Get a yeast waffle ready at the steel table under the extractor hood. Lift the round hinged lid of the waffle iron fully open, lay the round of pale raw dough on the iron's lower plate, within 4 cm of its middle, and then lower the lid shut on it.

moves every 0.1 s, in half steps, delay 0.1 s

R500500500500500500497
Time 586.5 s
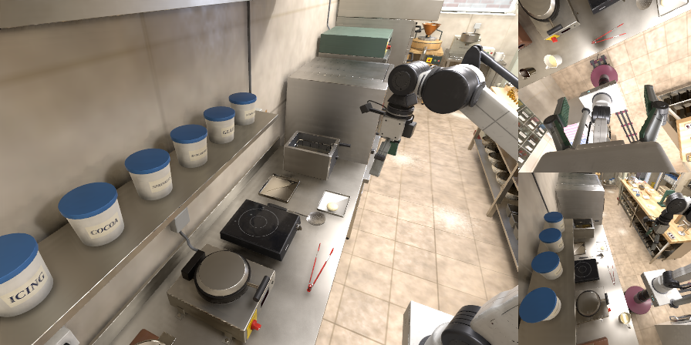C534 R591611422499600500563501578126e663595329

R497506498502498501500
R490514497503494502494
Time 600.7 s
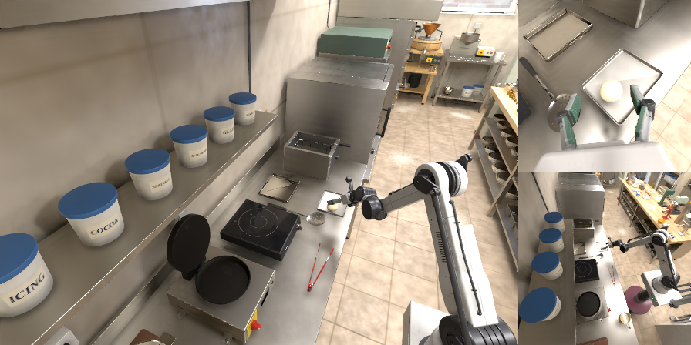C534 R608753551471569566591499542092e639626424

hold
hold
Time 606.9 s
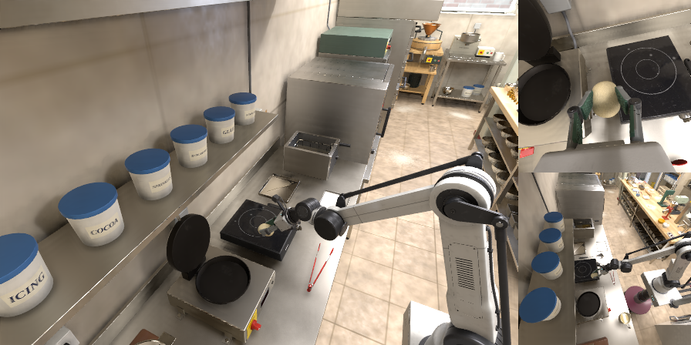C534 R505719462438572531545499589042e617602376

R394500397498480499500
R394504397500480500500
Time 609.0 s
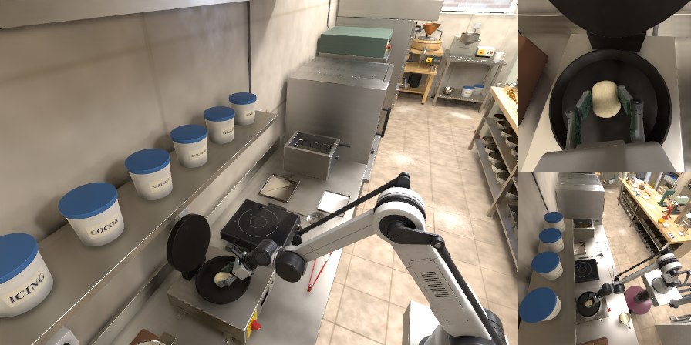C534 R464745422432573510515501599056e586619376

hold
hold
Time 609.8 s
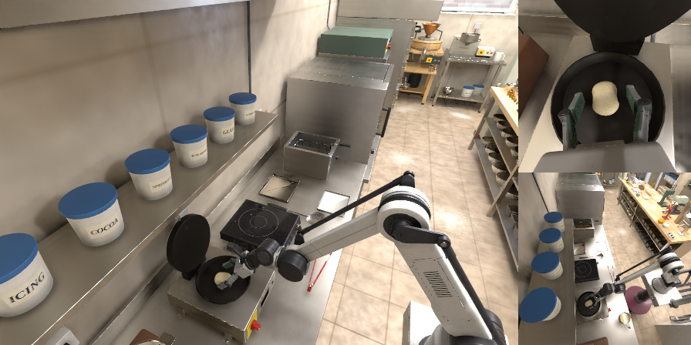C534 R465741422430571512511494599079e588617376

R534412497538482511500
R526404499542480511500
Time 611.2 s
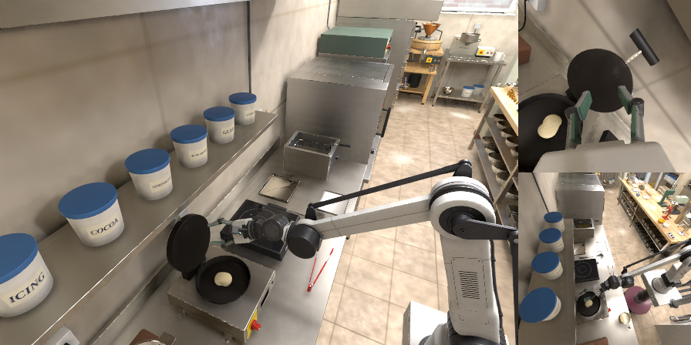C534 R457687428410537524485422561051e610602365

R447414519543478514496
R435424519543478514500
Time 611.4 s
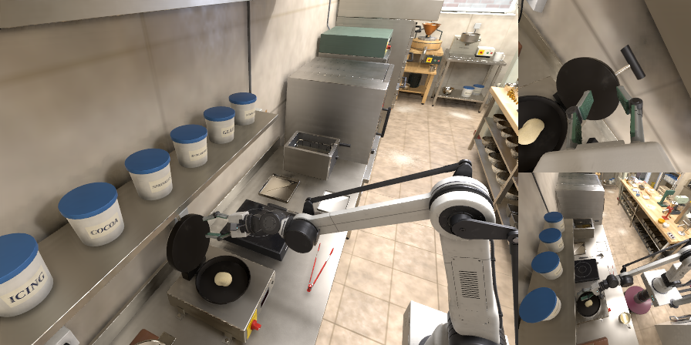C534 R454679429407531522484415550046e610602365

R424436518544478512500
R414454516542478511500
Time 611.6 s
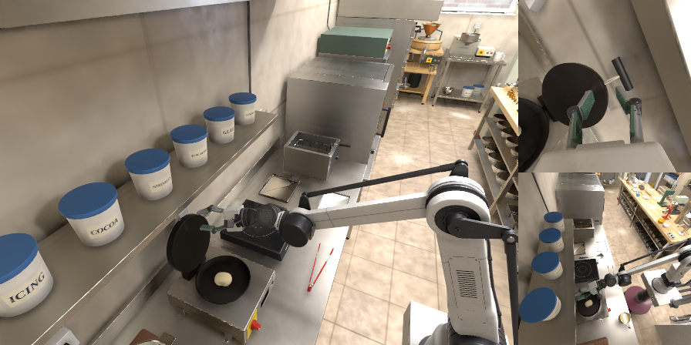C534 R448673431405525520484409538044e609603366

R406472513541480513496
R404488512539480512500
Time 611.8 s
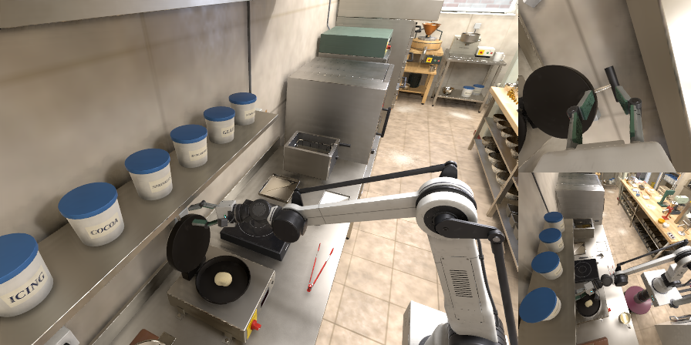C534 R441669432403520517484405525042e605605369

R405500511535482512500
R406506509524488507500
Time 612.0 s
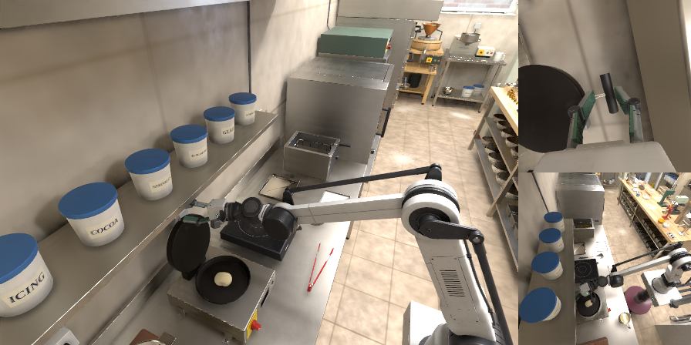C534 R433668433402515513487402514040e599609371

R410508509
R424508506
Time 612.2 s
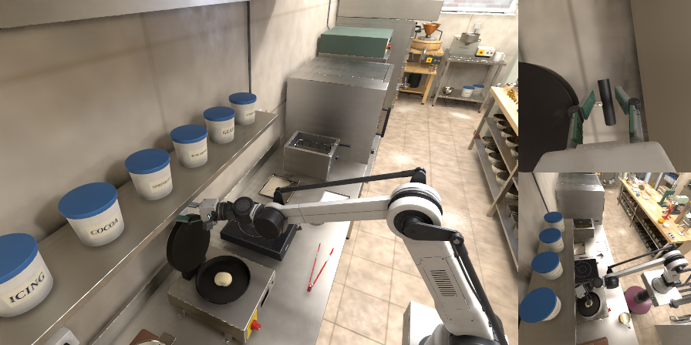C534 R425669434401512510488401507040e593614374

R443506506
R467504504
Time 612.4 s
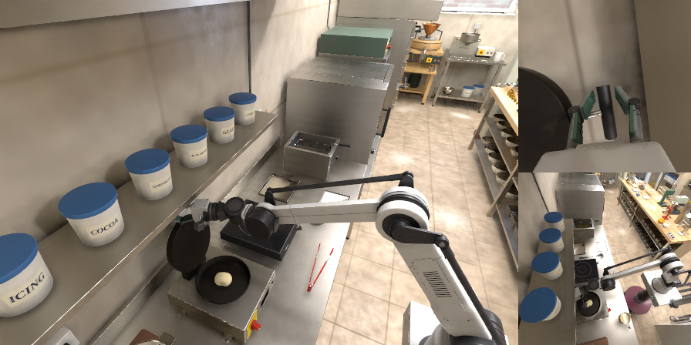C534 R418670435401512510488401506040e587618376

R486502501
hold
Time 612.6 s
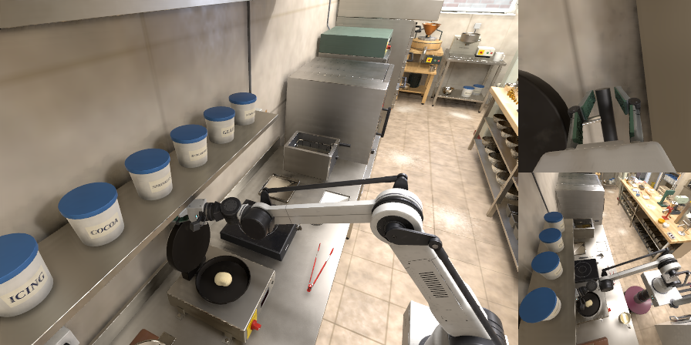C534 R416670435401512510489401506040e585620377

R500500500500500500469
hold
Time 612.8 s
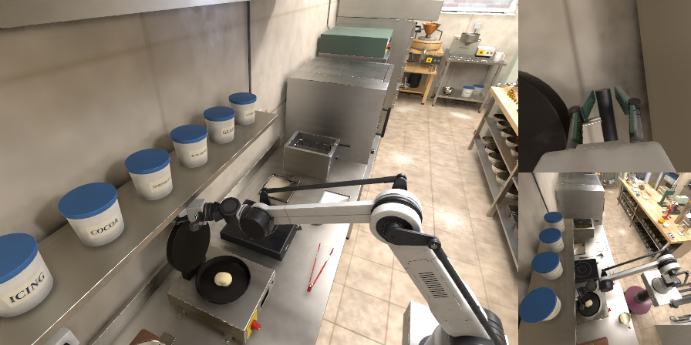C534 R416670435401512510489401506040e584620377

hold
hold
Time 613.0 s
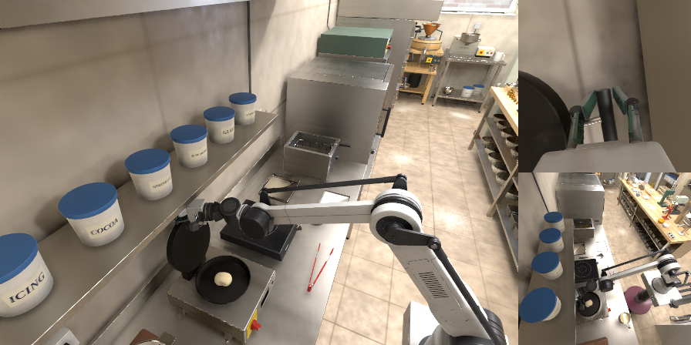C534 R416670435401512510489401506026e584620377

hold
hold
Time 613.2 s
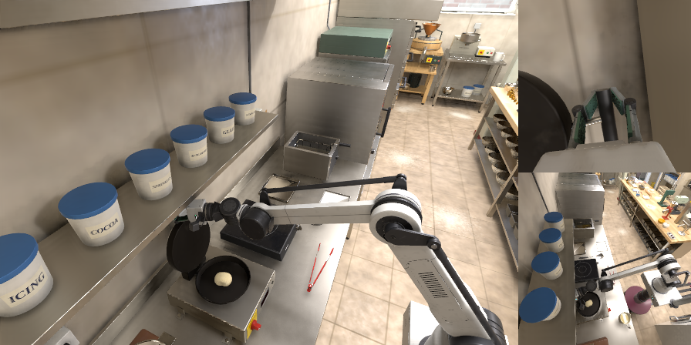C534 R416670435401512510489401506020e584620377

hold
hold
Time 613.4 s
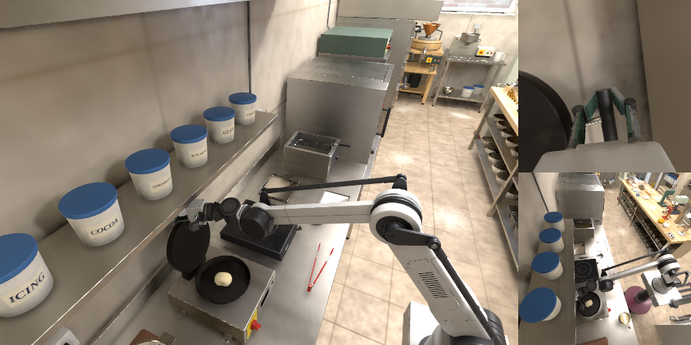C534 R416670435401512510489401506020e584620377

R513496494
R529494487498500496500
R554490476497500493500
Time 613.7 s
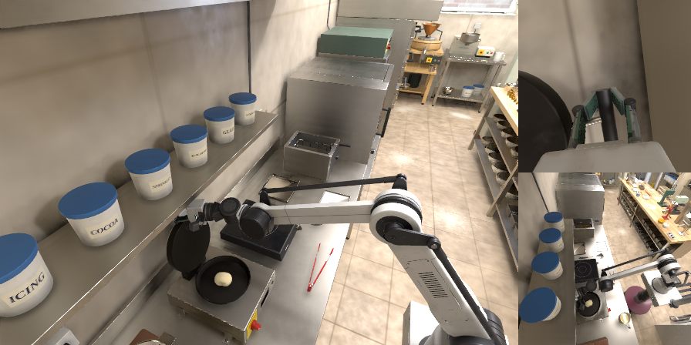C534 R416670435401512510489401506020e584620377

R577488465494500487500
R597492455493498484500
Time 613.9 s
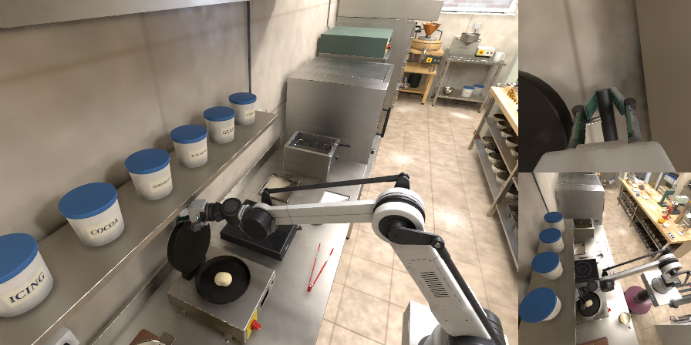C534 R418669434401512511488401506020e587618376

R610496449491498480500
R620506444492498479500
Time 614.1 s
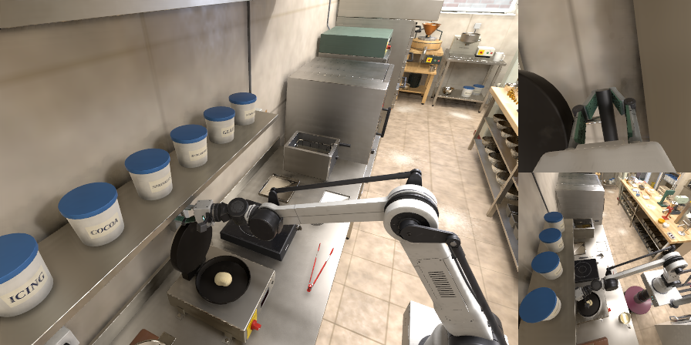C534 R425668431402516511485401508019e592613373

R625514442490498478500
R629524440489498475500
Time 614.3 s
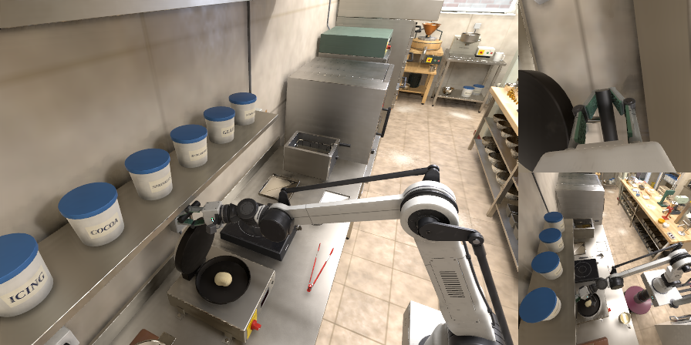C534 R434669426403520510481402510017e600608369

R629534440488498477500
R628542442488498477500
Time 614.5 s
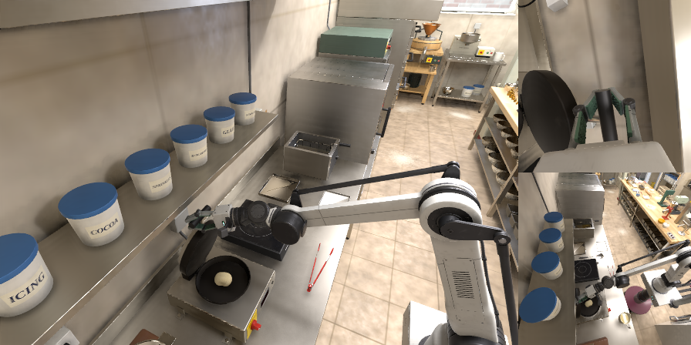C534 R444671422404526510475404512016e607604366

R626548442489498479500
R624556444489498479500
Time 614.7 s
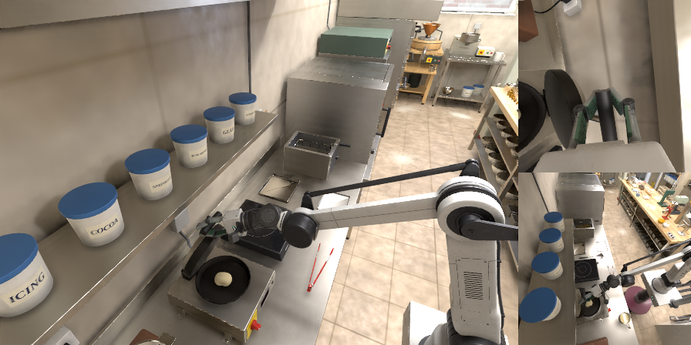C534 R453675417406533509469406514014e614600362

R622564445489500479500
R618572447487500478504
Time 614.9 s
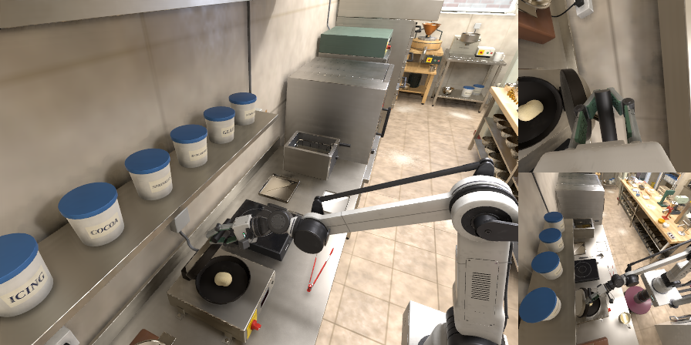C534 R462680413408538508464408516012e619598360

R615578448487498478490
R609588451486498477500
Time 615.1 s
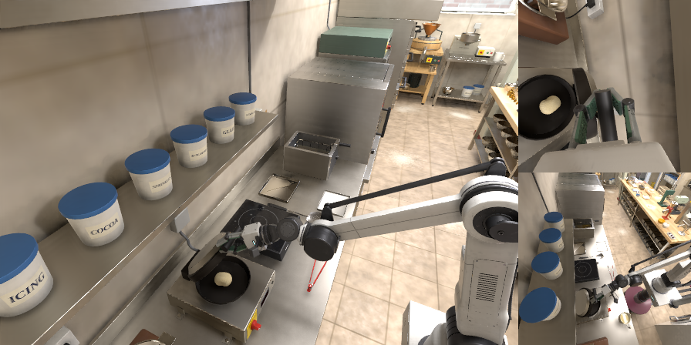C534 R470687409410543508459411519012e623597358

R602594454487498478500
R592600459488498477500
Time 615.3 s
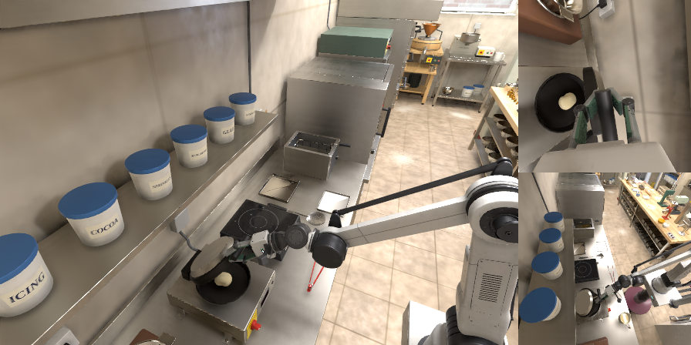C534 R478695406412547506455413522013e625596357

R583604463488498477500
R572604469488498477500
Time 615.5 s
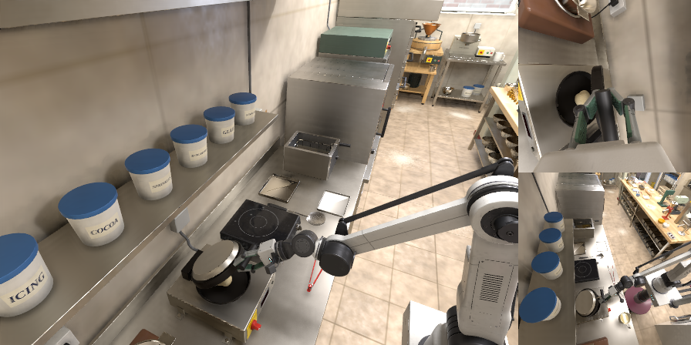C534 R484704403415552505451416524014e625597357

R566600472490498478496
R559594475489498479495
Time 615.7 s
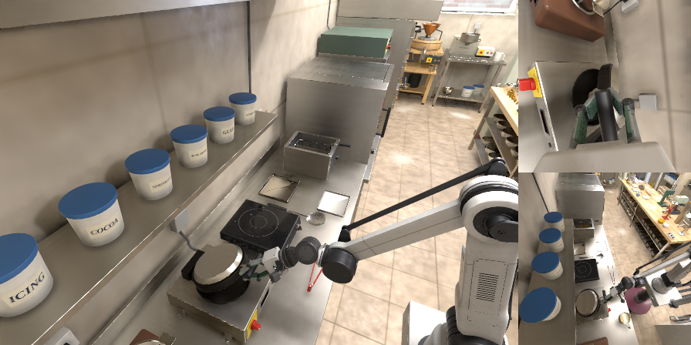C534 R488713401417556504447420526011e621598359

R553586478491496480500
R541574482491496483493
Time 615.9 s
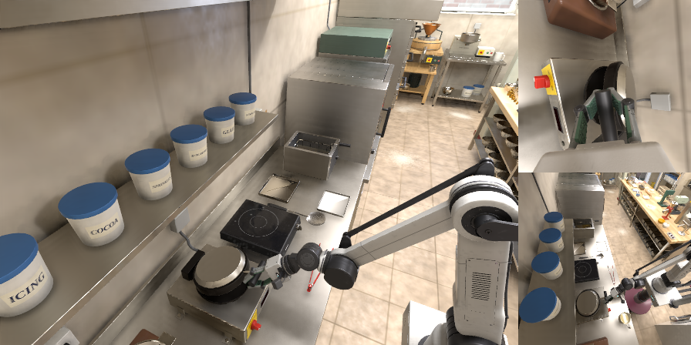C534 R492722399420560503443423528013e617599361

R533562487493496484493
R531548488494498487493
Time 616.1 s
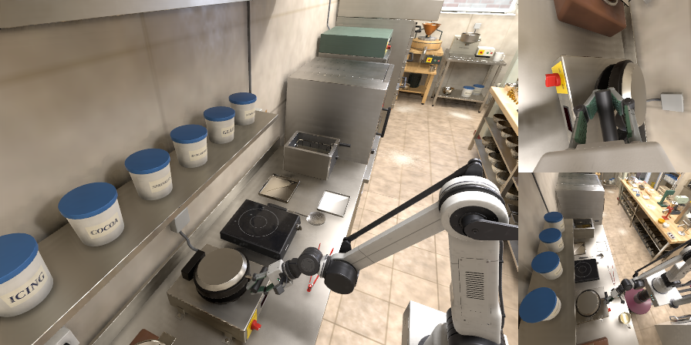C534 R494729398422563501440425529013e613601363

R528536489496498488500
R527524490
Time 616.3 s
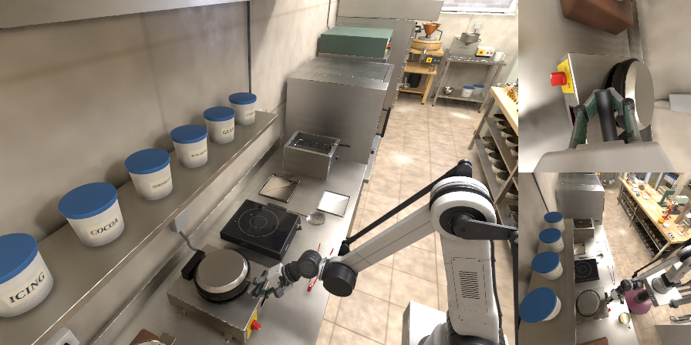C534 R494733398424565500438428530012e610602365

R524516491
R524510491497496493500
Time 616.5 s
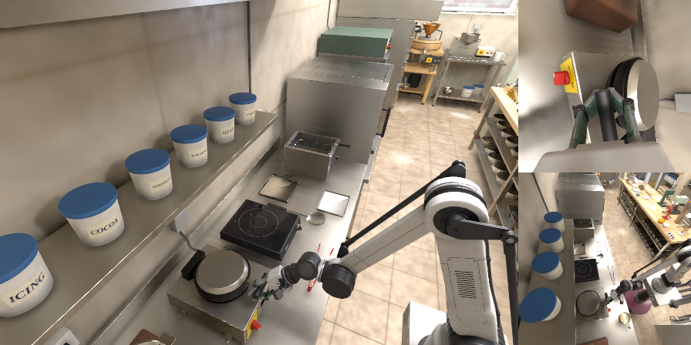C534 R495736398425566500437429531012e608603366

R524508491
R524508491
